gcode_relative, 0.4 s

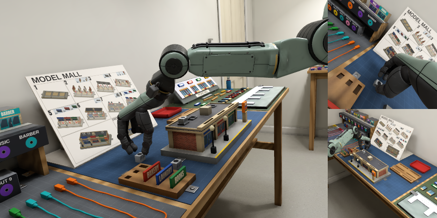R 765 66 40, 2 -1 -100, 97 -26 2, 24, tips 20 34 149, 30 77 150, 8 78 150, -13 48 80. Base. Camera 523 670 281, 24 -95 -21, -97 -23 -10

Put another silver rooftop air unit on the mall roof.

G91 G1 X-0.4 Y-1.1 Z-18.3 A0.0 B0.0 C0.0 S24.3
